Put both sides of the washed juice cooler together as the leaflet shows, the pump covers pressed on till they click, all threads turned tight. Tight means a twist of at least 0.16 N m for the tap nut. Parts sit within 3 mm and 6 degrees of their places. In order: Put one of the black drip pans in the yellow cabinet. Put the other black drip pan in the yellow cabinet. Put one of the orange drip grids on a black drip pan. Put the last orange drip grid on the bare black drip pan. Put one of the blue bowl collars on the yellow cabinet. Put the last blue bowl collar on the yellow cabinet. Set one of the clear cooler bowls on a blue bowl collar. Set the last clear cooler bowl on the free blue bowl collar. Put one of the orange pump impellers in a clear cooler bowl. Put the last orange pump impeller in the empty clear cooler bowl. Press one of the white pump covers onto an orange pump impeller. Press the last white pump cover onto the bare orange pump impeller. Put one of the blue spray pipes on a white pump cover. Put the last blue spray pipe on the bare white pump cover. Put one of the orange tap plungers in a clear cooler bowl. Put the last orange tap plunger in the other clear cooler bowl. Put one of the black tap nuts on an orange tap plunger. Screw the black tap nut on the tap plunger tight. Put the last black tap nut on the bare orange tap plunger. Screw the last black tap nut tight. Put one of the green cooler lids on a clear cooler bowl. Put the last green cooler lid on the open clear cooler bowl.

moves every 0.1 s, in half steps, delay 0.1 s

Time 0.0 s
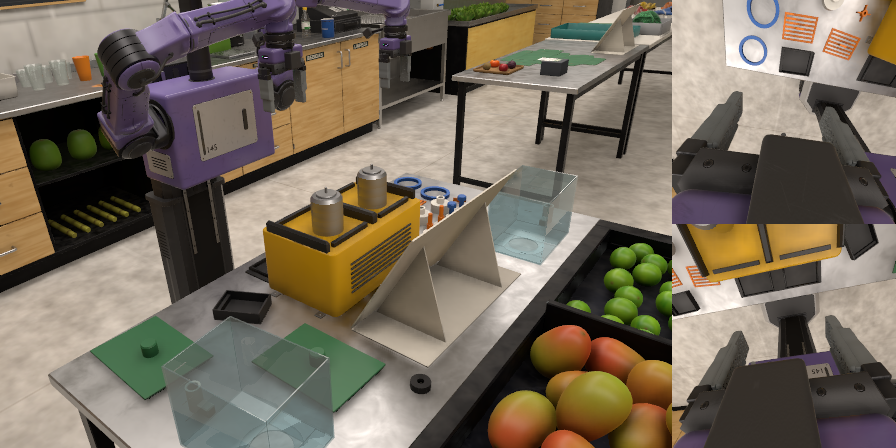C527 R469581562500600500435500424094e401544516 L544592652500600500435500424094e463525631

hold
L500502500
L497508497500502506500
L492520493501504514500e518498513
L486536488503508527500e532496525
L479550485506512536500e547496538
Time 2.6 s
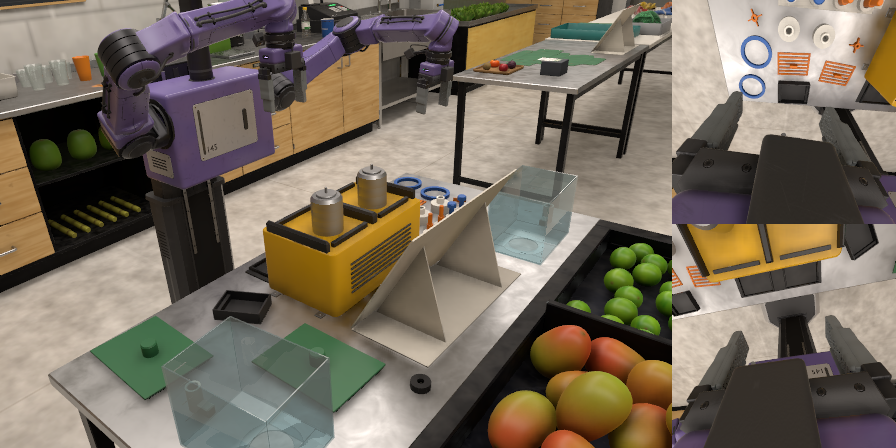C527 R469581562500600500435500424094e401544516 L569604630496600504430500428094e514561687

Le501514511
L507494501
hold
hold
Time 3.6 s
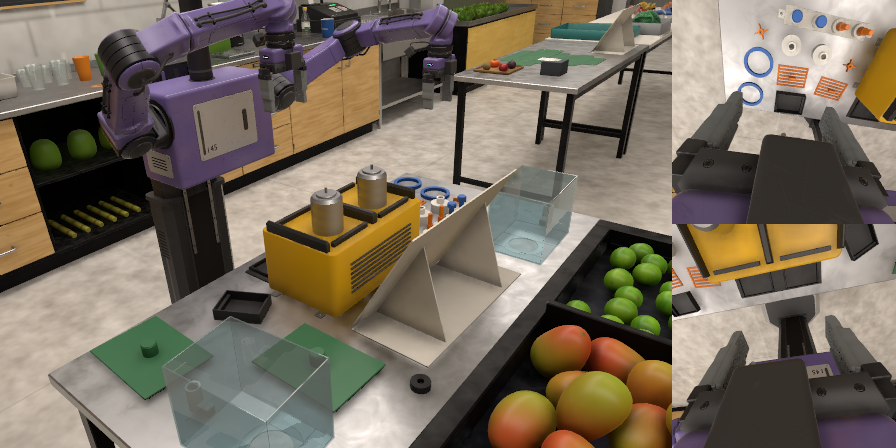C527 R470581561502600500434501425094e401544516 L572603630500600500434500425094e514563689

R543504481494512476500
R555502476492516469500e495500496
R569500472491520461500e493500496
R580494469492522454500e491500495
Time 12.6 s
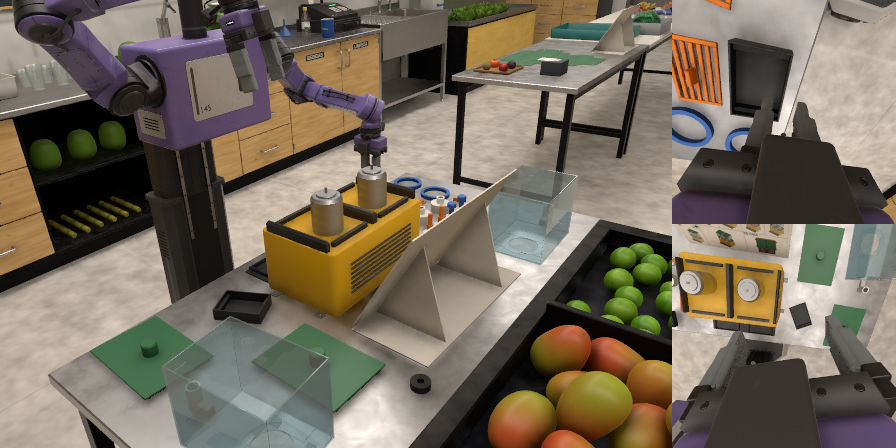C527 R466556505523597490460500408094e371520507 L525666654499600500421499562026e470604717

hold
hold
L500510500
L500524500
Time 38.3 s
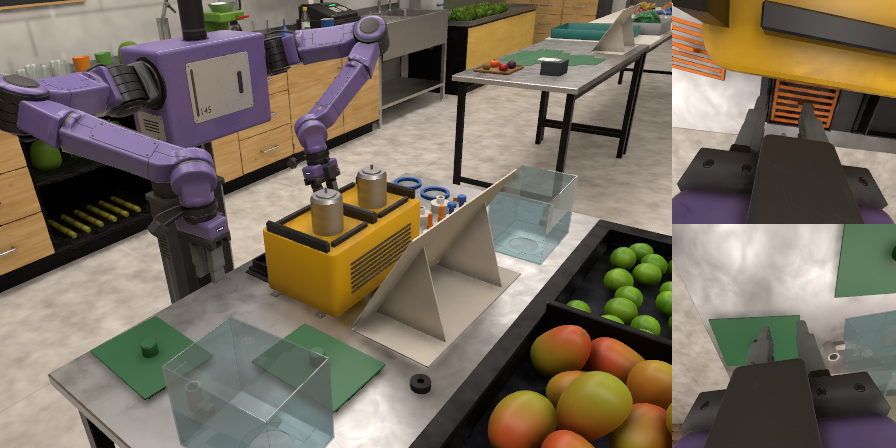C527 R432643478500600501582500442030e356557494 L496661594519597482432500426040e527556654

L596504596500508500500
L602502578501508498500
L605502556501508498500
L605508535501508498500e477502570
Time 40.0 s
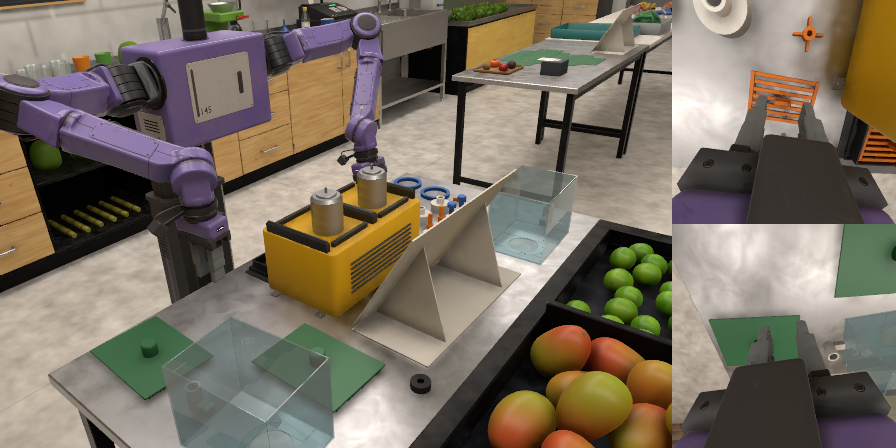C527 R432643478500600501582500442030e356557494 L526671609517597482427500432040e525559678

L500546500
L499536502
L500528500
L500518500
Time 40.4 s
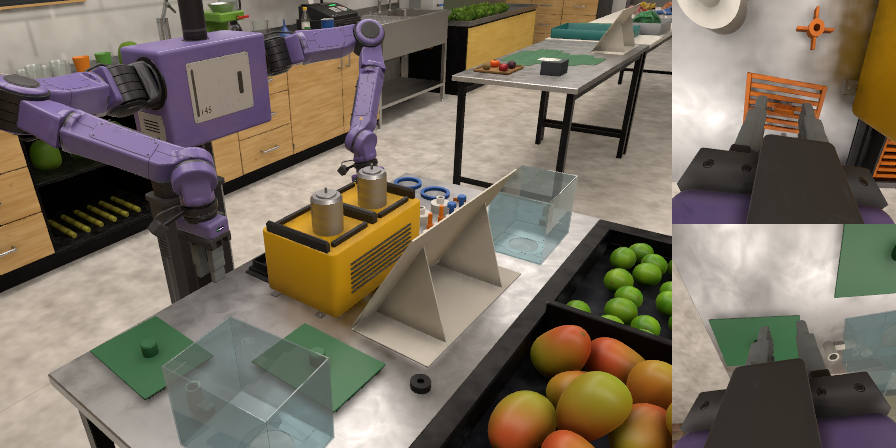C527 R432643478500600501582500442030e356557494 L526678609518597482427501432040e526563674

hold
hold
hold
hold
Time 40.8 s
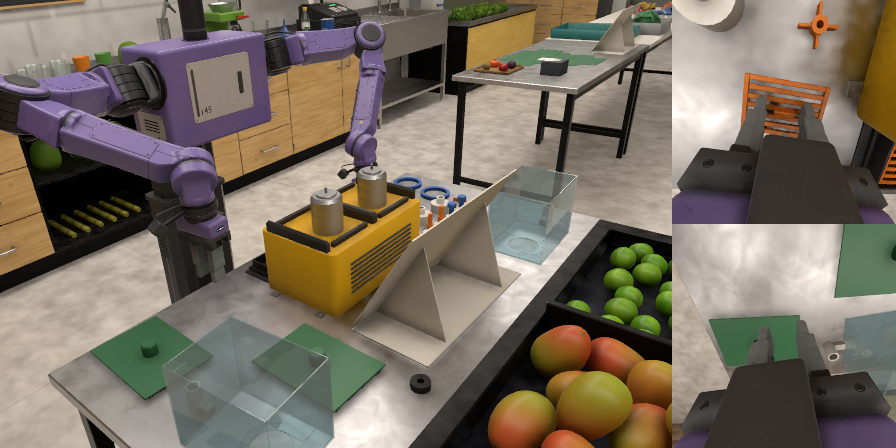C527 R432643478500600501582500442030e356557494 L526680609518597481427500432040e526563674

L499500502500500500460
hold
hold
L500500500
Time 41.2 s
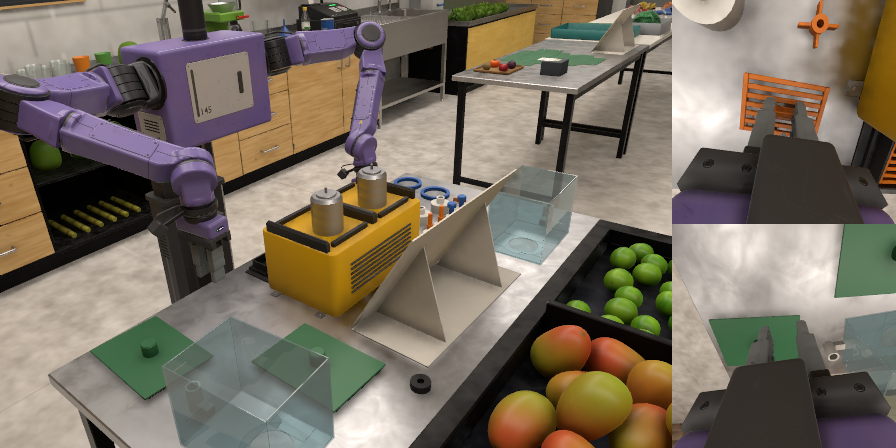C527 R432643478500600501582500442030e356557494 L526680609518597481427500432023e526563674

L500492500
L497476500
L489462506
L474454517500498500500
L455458525
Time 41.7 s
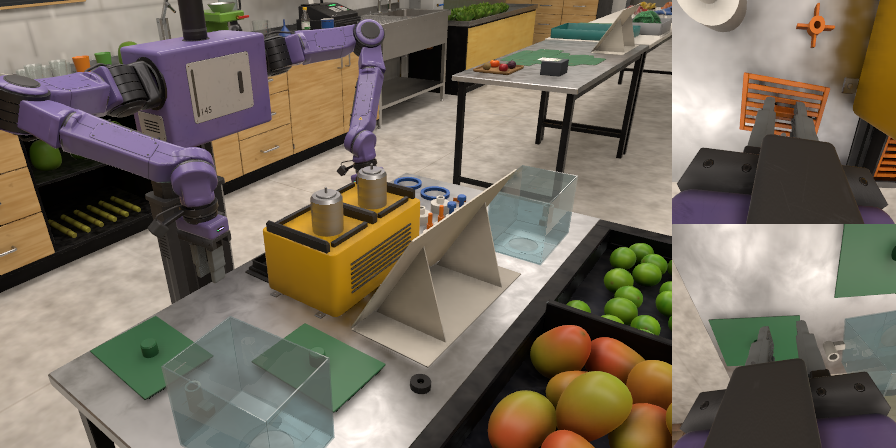C527 R432643478500600501582500442030e356557494 L524675610518597481427500432023e525561677

L440466530
L426472518
L418474498500498500500
L408472468500496500500
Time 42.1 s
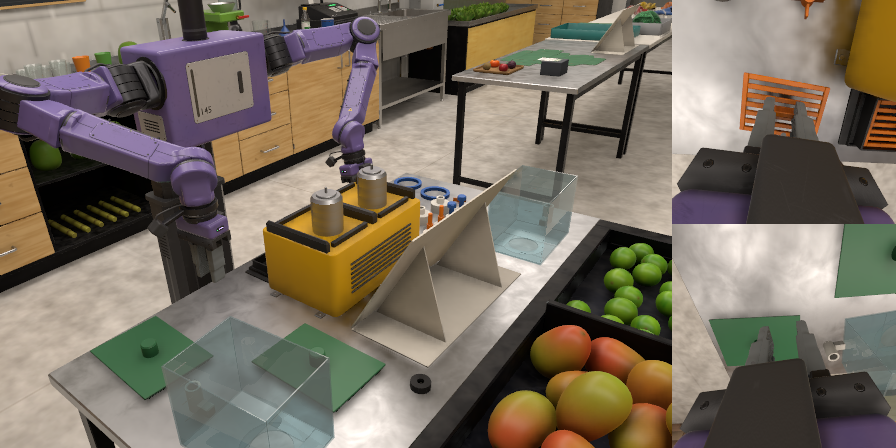C527 R432643478500600501582500442030e356557494 L514670614518597481428500431023e523561684

L402468442
L398466422502496501500
L398464410499496502500
L399464402499496502500
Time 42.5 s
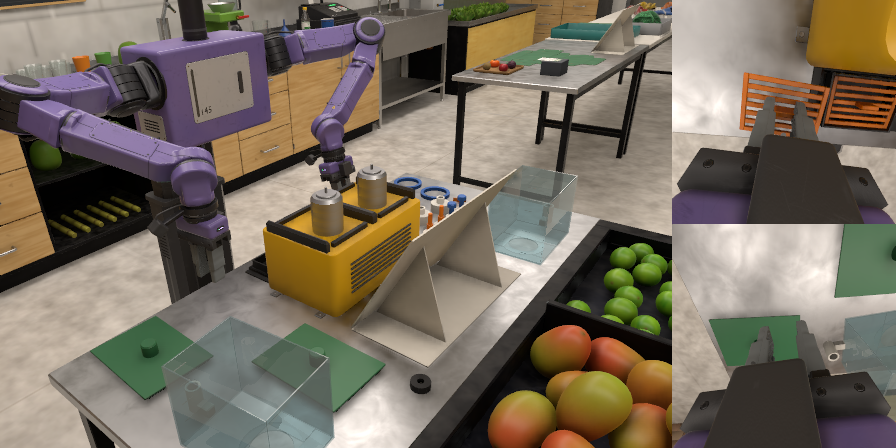C527 R432643478500600500582500442030e356557494 L499665604519597482429501429023e527560667

L402466399499496502500e504498345
L403464398499496502500e490498346
L404464396499496502500e478498351
L406464395499496502500e467496358
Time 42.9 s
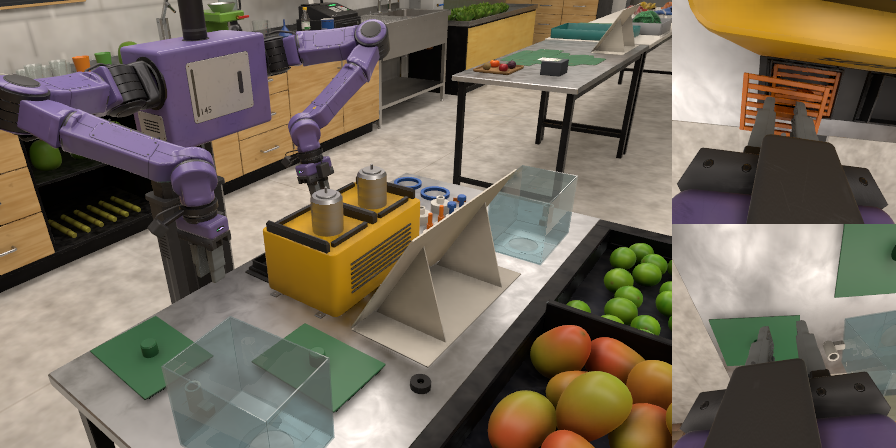C527 R432643478500600500582500442030e356557494 L484660588519597483431501427023e526559642

L407464393499496502500e457494366
L410466393499496502500e447496372
L415474390499496502500e440498380
L422488388499496502500e437510390
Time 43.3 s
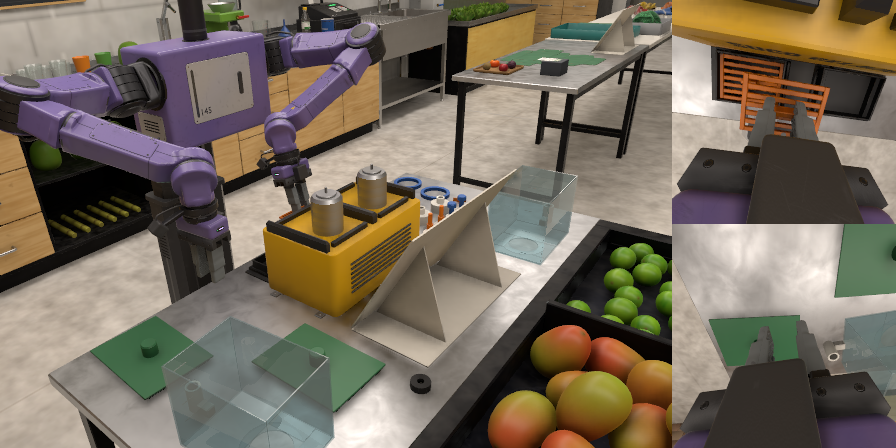C527 R432643478500600501582500442030e355558494 L470655572520597483433501426023e519558622

L431506387499496502500e436524400
L442526399e441538415
L457544418499498502500e448546434
Re503498500 L472554444e462548452
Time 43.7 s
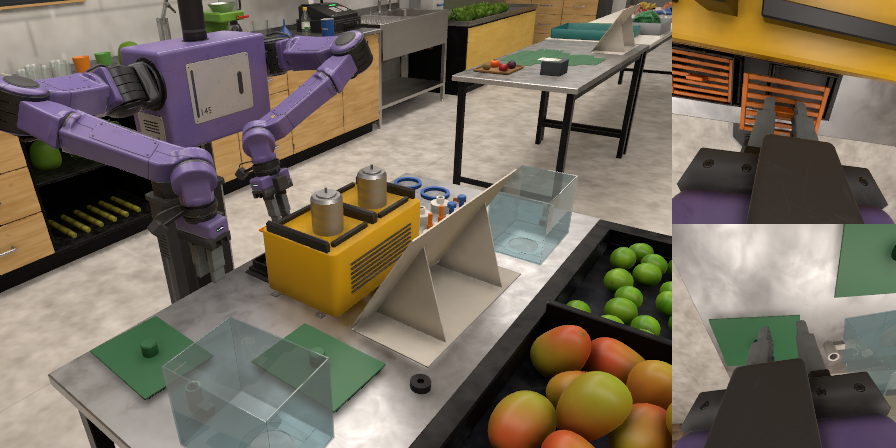C527 R432643478500600501582500442030e356557494 L460657556520597484435500424023e509563607

L485556468e475542471
L495542485e486530485
Le494522495
L501512498
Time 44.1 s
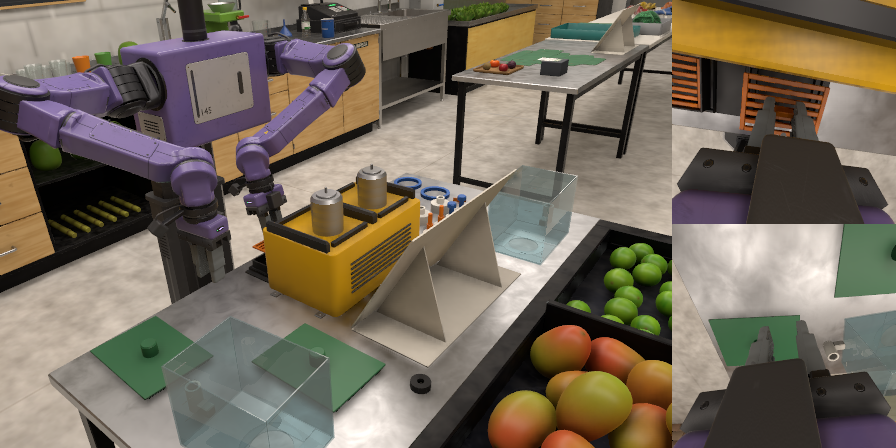C527 R432643478500600501582500442030e356557494 L457664551519597483435500424023e505568603

hold
hold
hold
hold
L501512498494500498500
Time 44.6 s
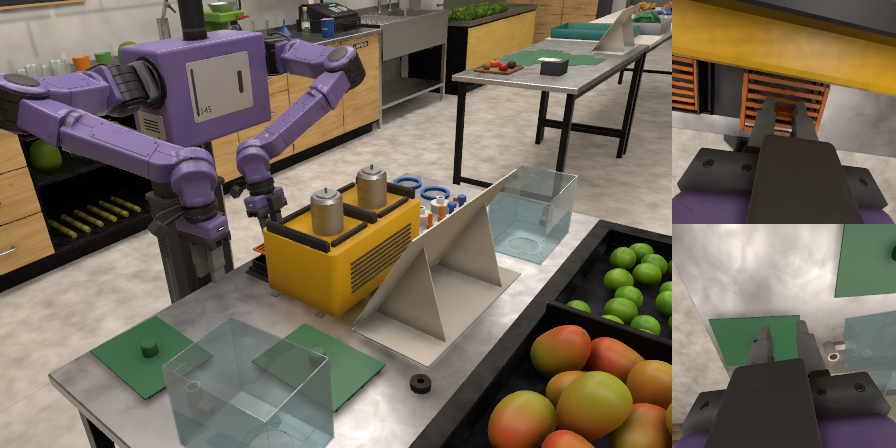C527 R432643478500600501582500442030e356557494 L458665551519597483435500424023e505569604

L504522495488500495500
L504530495481500494500
L501528496480500493500
L500524500
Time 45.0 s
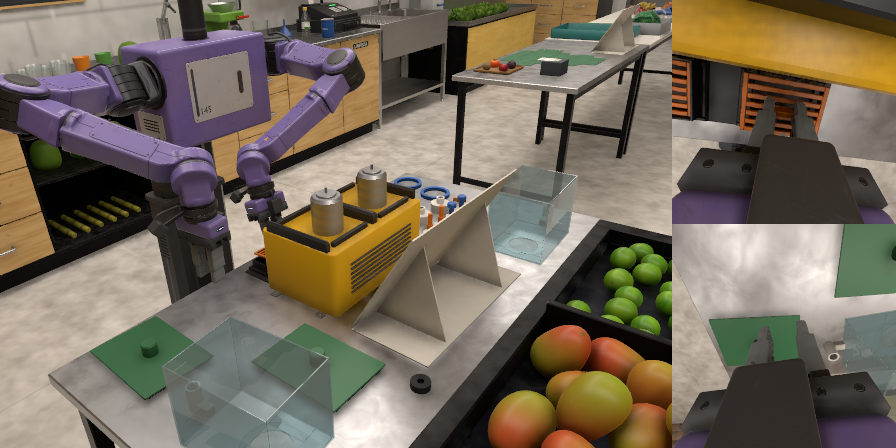C527 R432643478500600501582500442030e356557494 L458669551522595476435496424023e505571603

L497518503491502498500
L499512507
L499506510
L501506508502500501500
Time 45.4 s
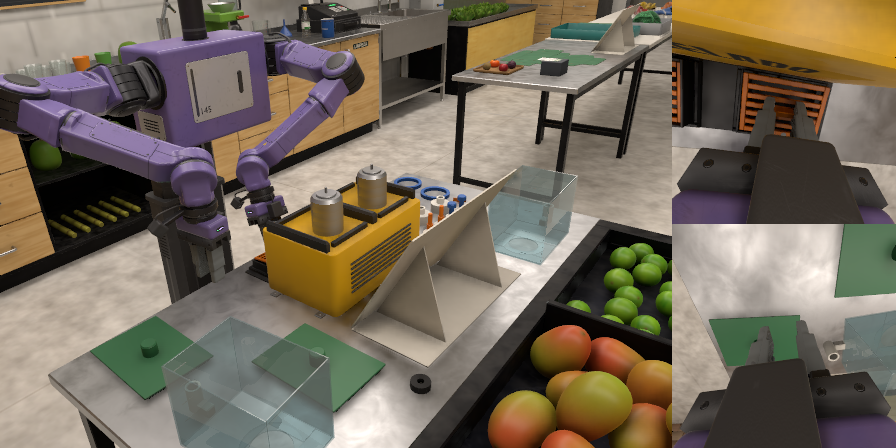C527 R432643478500600501582500442030e356557494 L458671551522593472434493425023e505573603

L500510506506500502500
L500514500513500503500
L500514497517500504500
L501514496517500504500
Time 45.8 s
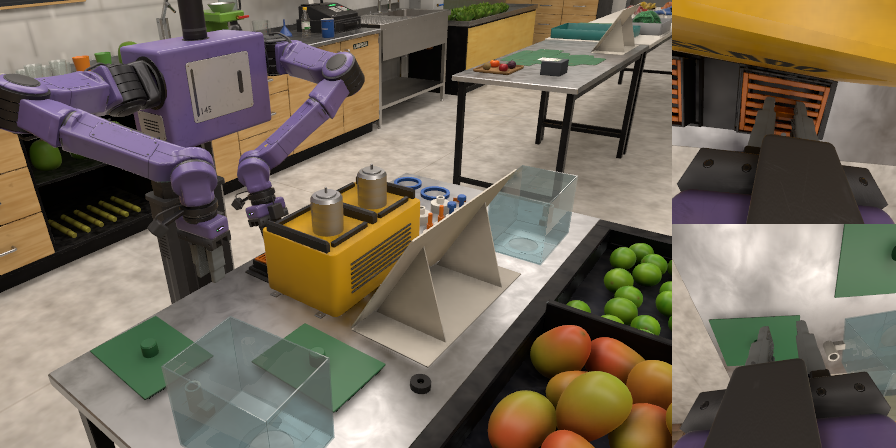C527 R432643478500600501582500442030e356557494 L458673552521595477434496425023e504573603

L500512494515500505500
hold
hold
hold
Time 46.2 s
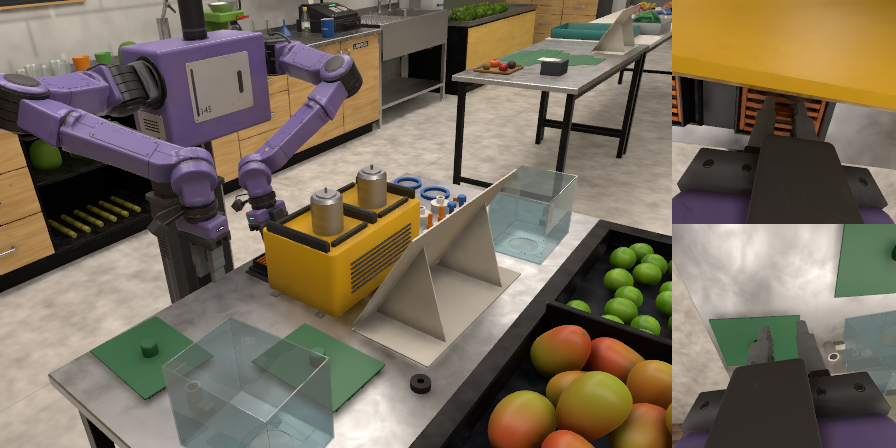C527 R432643478500600500582500442030e356557494 L458674551520597483434500424023e503574602

hold
hold
L500500500500500500500
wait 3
L500500500500500500521
hold
hold
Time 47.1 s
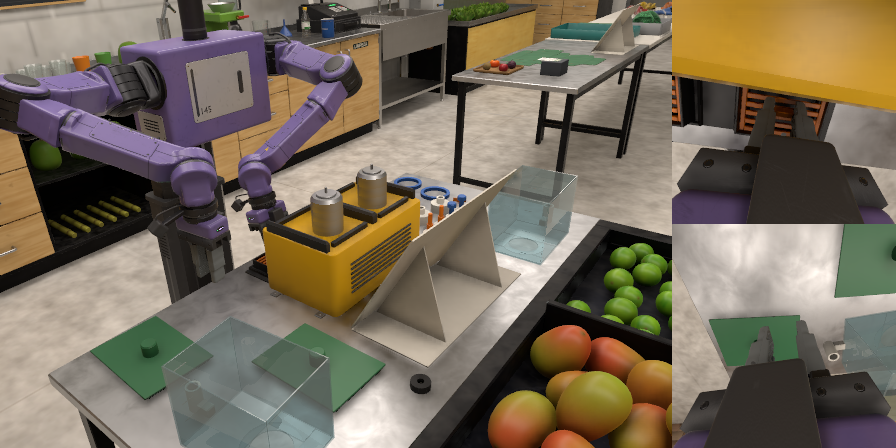C527 R432643478500600501582500442030e356557494 L458674551520597483434500424040e503574602

hold
L500494500
L500480500
L503460503
L506444508
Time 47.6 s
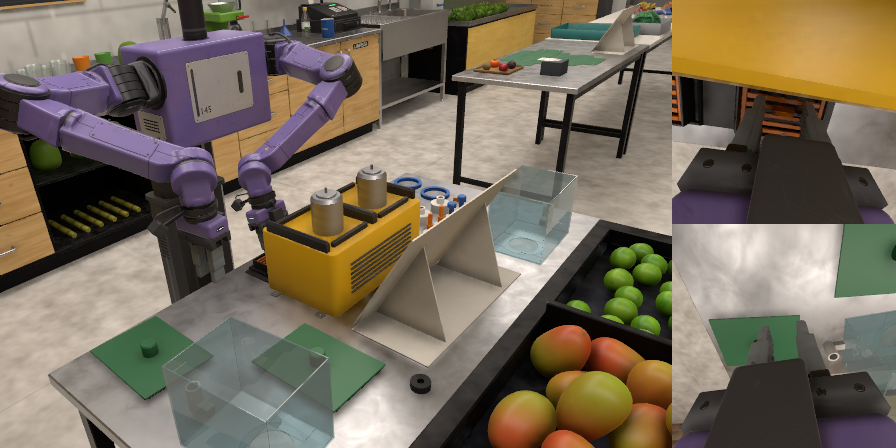C527 R432643478500600501582500442030e356557494 L458673551520597483434500424044e503572602

L517434520e527452526
L534434543502500501500e543450545
L554442565503502503500e561452571
L573452590505504504500e572454597
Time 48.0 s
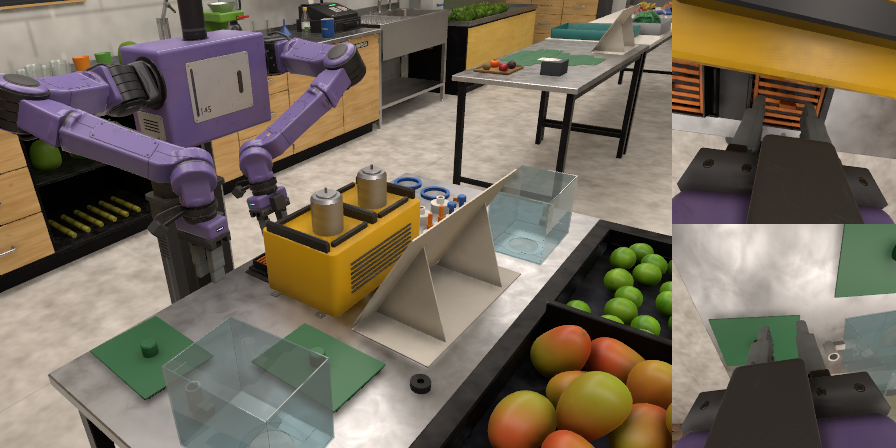C527 R432643478500600501582500442030e356557494 L461663555520597483434500425044e509564608

L584464604506504505500
L591476612508506509500
L592484617509508511500e563474644
L592492617511508512500e555482656
